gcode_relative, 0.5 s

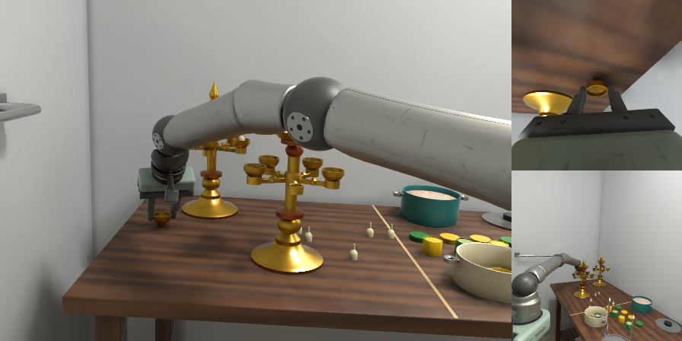R 869 12 32, 46 -19 -87, 38 92 0, 40. Base. Camera -4 566 376, 71 -67 -23, -68 -73 5

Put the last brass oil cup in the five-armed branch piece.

G91 G1 X-17.8 Y1.0 Z33.9 A0.0 B0.0 C0.0 S1.0
